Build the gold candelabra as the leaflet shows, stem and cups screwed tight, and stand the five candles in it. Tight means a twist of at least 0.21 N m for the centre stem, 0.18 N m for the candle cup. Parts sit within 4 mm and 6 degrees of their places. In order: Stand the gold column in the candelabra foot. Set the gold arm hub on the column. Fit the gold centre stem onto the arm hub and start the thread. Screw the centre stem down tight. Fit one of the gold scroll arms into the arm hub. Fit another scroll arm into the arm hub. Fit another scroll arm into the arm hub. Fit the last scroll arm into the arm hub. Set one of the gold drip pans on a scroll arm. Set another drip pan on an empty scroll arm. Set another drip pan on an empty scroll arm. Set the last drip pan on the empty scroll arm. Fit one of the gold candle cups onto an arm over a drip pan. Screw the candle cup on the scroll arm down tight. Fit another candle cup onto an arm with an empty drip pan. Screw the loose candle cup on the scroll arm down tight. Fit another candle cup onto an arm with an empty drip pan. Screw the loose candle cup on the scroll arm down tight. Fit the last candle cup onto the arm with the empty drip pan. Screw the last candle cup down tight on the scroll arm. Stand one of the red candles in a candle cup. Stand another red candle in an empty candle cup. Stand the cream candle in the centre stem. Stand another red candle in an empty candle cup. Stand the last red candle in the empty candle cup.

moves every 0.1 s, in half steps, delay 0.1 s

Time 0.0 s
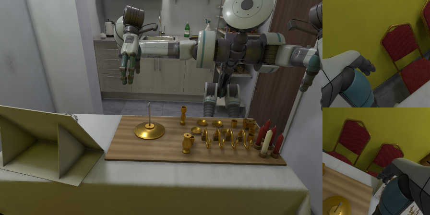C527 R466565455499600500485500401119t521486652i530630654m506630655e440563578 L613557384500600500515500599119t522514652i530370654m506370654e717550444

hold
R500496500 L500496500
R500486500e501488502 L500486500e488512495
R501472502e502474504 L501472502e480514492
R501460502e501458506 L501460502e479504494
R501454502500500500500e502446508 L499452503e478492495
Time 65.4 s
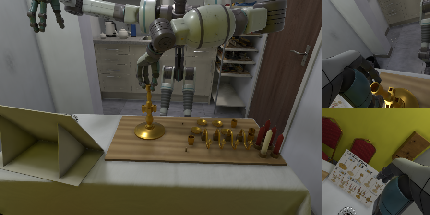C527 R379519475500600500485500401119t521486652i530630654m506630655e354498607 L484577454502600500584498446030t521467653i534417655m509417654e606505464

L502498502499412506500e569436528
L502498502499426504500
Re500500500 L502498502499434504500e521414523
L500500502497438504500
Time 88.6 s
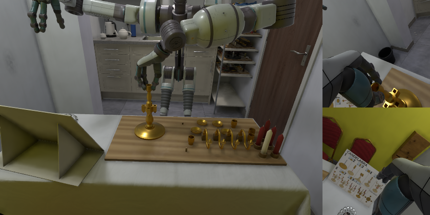C527 R379519475499600500485500401119t521486652i530630654m506630655e354498607 L483577454499600499587501451016t525460653i533422655m507425654e611503465

hold
Lt496480494i498514496m500508497
Lt497492498i499505499m500503499
Lt500501500i499499500m500499500
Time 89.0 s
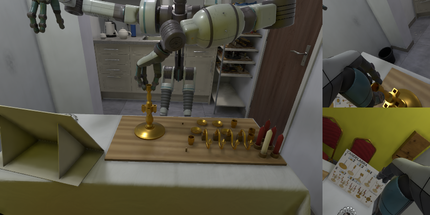C527 R379519475499600500485500401119t521486652i530630654m506630655e354498607 L483577454499600499587501451016t526460653i534422655m507425654e611503465

hold
Lt500501500i499499500m500499500
Lt499501500m500499500
Lt499502500i500498500m500497500
Lt498505500i500496499m500493500
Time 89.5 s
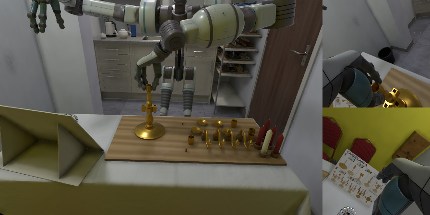C527 R379519475499600500485500401119t521486652i530630654m506630655e354498607 L483577454499600499587500451021t526463653i534419655m507423654e611503465

Lt497505500i500496499m501492500
Lt497503500i500498499m502495500
L500492500t498502500i500499500
L500474500t498502500i500498500m501499500
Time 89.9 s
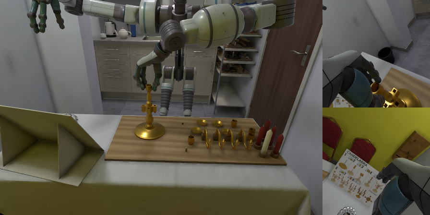C527 R379519475499600500485500401119t521486652i530630654m506630655e354498607 L483577454499600499587500451031t523467653i534416654m509416654e611503465

L506454499500498500500t499502500
L521438495i500499500e523466511
L546442489502496500500e544472518
L580464479502492500500e573486529
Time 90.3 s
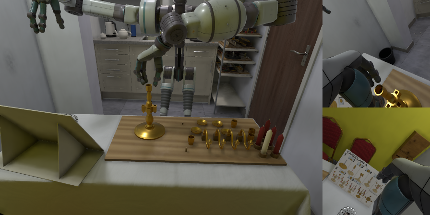C527 R378519475500600500485500401119t521486652i530630654m506630655e354498607 L487566453499600499588500452034t522469653i534414654m509415654e615498467

L607494473504488499500e590506535
L622518469506484499500e601518543
L624532467506480499500e598524547
L624542467506478499500e594526550
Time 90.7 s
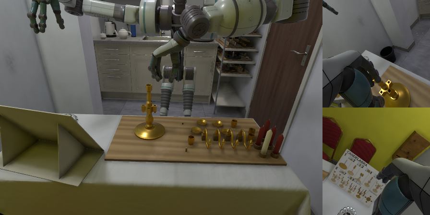C527 R379519475500600500485500401119t521486652i530630654m506630655e354498607 L507567448499600502591502460034t522469653i534414654m509415654e635501476

L622546469507478497500e586524551
L619548471507480497500e579524552
L620550469505480497500e575528553
L620556469505478497500e567528552
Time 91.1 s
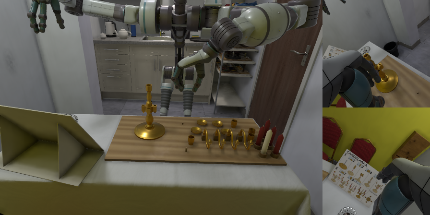C527 R379519475500600500485500401119t521486652i530630654m506630655e354498607 L531576442499600506596502474034t522469653i534414654m509415654e652506486

L617560471507478497500e561526551
L613560470505480497500e555522550
L611568472505480497500e550528548
L607572473505480497500e539528540
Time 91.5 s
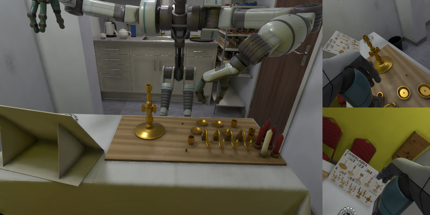C527 R379519475499600500485500401119t521486652i530630654m506630655e354498607 L557590435500600510600501490034t522469653i534414654m509415654e663512497

L597578476505484497500e528528530
L578580481503488496500e519526521
L554576488e509526509
L527556492e502520502
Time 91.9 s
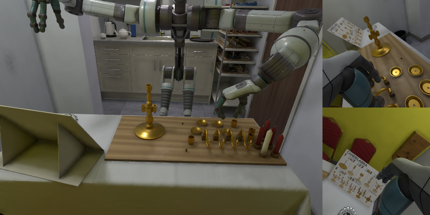C527 R379519475499600500485500401119t521486652i530630654m506630655e354498607 L573604432500599512600500499034t522469653i534414654m509415654e668518501

L511534495500498500500e498512500
L502516500
hold
hold
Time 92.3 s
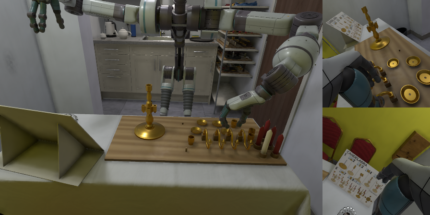C527 R379519475499600500485500401119t521486652i530630654m506630655e354497607 L575610431500599513600500500034t522469653i534414654m509415654e667519501

hold
L498512498498502500500t500498500i500501500m500501500
L499524496t500495500i500504500m500504500
L499536496500504500500i500504500
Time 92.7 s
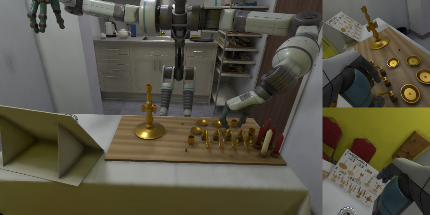C527 R379519475499600500485500401119t521486652i530630654m506630655e354497607 L575612431500599512600500499031t522467653i534416654m509416654e667520501

L499536496t500495500i500504500m500504500
L498530500t500496500i500504500m500504500
L500520500t499496500i500504500m500504500
Lt499496500i500505500m500504500
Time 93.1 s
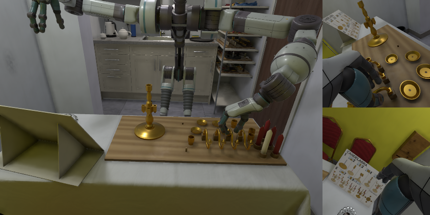C527 R379519475499600500485500401119t521486652i530630654m506630655e354497607 L575618430500599512600500498020t522462653i534421654m509422654e665523499

Lt500496500i500505500m500504500
L500500500t500496500i500505500m500504500
Lt500496500i500505500m500504500
Lt500496500i500505500m500504500
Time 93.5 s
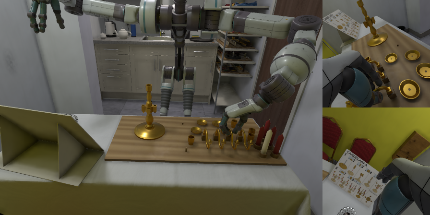C527 R379519475499600500485500401119t521486652i530630654m506630655e354497607 L575619430500599512600500498008t521456653i534428655m509427654e665523499

Lt500496500i500505500m500504500
Lt500501500i500501500m500505500
Lt500495498i499503499m500502499
Lt502483494i498508497m499505497
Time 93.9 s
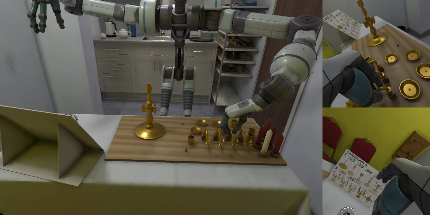C527 R379519475499600500485500401119t521486652i530630654m506630655e354497607 L575619430500599512600500498006t521456653i534430655m509430654e665523499

Lt503473490i498512495m499509494
Lt503472489i497513494m499511494
L500490498i497514494m499512494
L500472498e504484503
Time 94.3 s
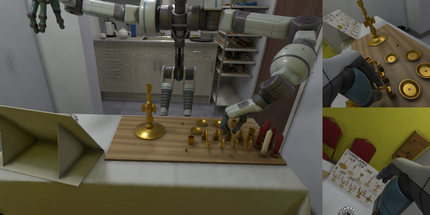C527 R379519475499600500485500401119t521486652i530630654m506630655e354497607 L575619430500599512600500498003t521454653i533430654m509430654e665523499

L494444497i498514495e507472505
L484420500e507464505
L457408502498500500500e500464498
L422410507e483464481
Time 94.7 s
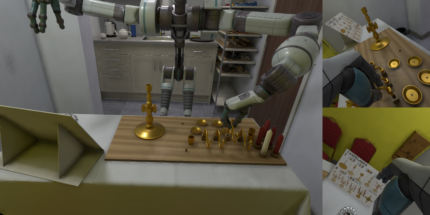C527 R379519475499600500485500401119t521486652i530630654m506630655e354498607 L572605430500599511600500498003t521454653i534431654m509430654e666517500

L395426513500498500500e468466467
L381438513e458468457
L376452516500496500500e450472452
L372454516498496502500e443470449
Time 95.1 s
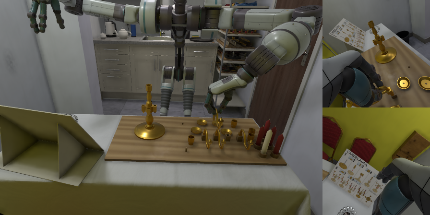C527 R379520475499600500485500401119t521486652i530630654m506630655e354498607 L549592433501599511600499500003t521454653i534431654m509430654e658511492

L372458518e440470451
L372464520498498502500e431472448
L370464518498496502500e425466449
R500502500 L370468518498496502500e420468450
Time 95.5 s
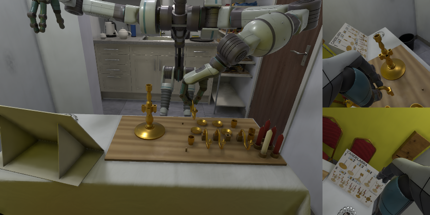C527 R379519475499600500485500401119t521486652i530630654m506630655e354497607 L520583437500599510600500503003t521454653i534431654m509430654e644504481

L370470518e412466451
L370476520498498500500e404468452
L374478518e405468458
L385486516498498502500e412476465
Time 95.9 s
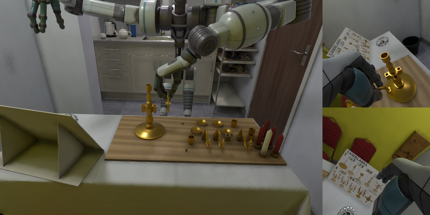C527 R379519475499600500485500401119t521486652i530630654m506630655e354497607 L497579440501600509600499504003t521454653i534431654m509430654e625497471

L411500513498498502500
L443510506
L471514504
hold
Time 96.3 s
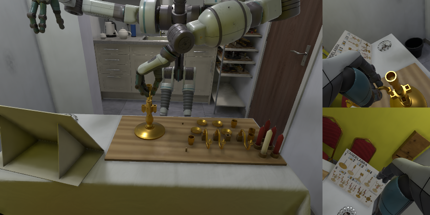C527 R379520475499600500485500401119t521486652i530630654m506630655e354497607 L484580442501600509600499505003t521454653i534431654m509430654e614496467

hold
hold
hold
hold
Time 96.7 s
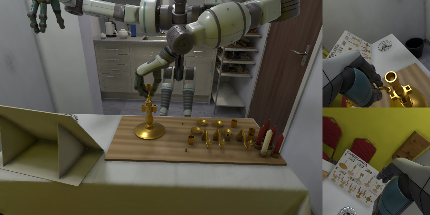C527 R379519475499600500485500401119t521486652i530630654m506630655e354498607 L484580442500600509600500505003t521454653i534431654m509430654e614497467

L498504498500502502500
L496506497
L496510497500502502500
L494508497498502502500
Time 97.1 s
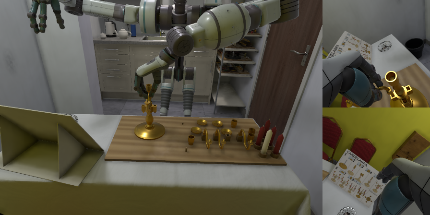C527 R379519475499600500485500401119t521486652i530630654m506630655e354498607 L483581441499600509600501503003t521454653i534431654m509430654e614498467

L496510497498504502500
L498508500
L500510500
L500508500
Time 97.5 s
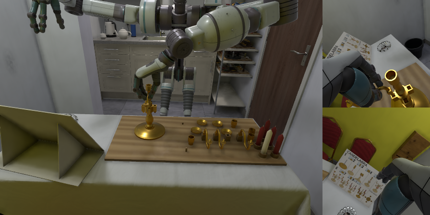C527 R379519475499600500485500401119t521486652i530630654m506630655e354498607 L483583441498600508600501502003t521454653i534431654m509430654e613500466

L500510500
L500510500
L500512500e494504497
L500512500e494502497
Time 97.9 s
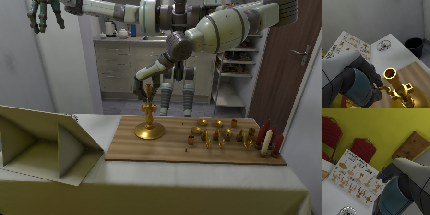C527 R379519475499600500485500401119t521486652i530630654m506630655e354498607 L482585441498600508600501502003t521454653i534431654m509430654e613501466

L500512502e498500500
L500508500
L500508500
L500516502
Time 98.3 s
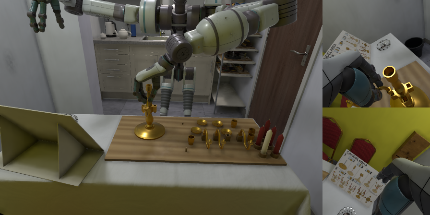C527 R379519475499600500485500401119t521486652i530630654m506630655e354497607 L483588441499600508600501502003t521454653i534431654m509430654e612502466

L498512500t504474490
L500512500
L502510500
hold
